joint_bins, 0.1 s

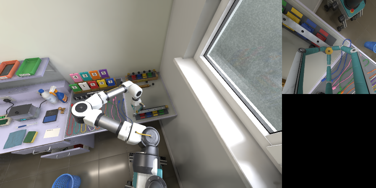R joints 109 7 97 127 -99 -80 -156, 167 -487 79, 0 11 -99, 91 41 4, 23, tips 0 -17 199, 16 9 199, -16 9 199. Torso joints 264. Base. Head -84 56. Camera 83 -79 996, 6 -55 -83, -99 -11 0

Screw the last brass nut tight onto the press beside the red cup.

128 128 129 128 129 128 128 12 128 128 128 128 128 128 128 128 128 128 128 128 128 128 128
